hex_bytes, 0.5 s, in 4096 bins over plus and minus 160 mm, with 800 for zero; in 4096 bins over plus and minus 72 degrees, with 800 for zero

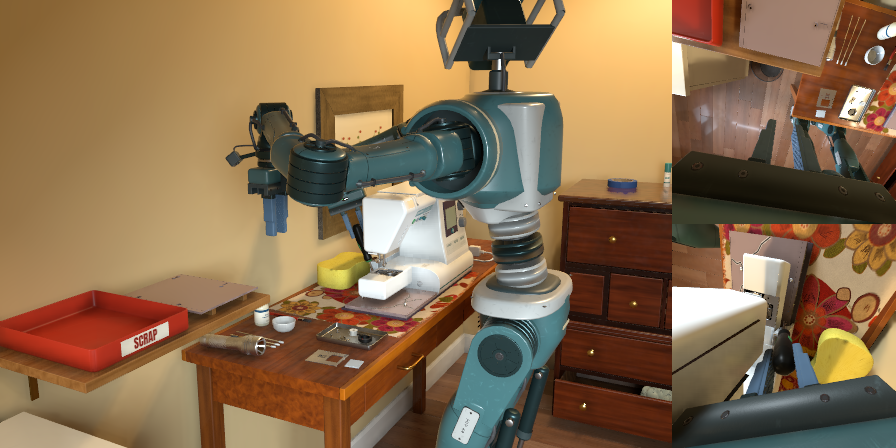R 58 436 1910, 33 94 -1, -94 33 9, 25. L -120 284 1293, 0 100 0, 51 0 86, 23. Base. Camera 1382, 0 21 98, 100 2 0

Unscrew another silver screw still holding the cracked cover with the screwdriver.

8027F87FF801801162FF5800800800800800800C9C800800800
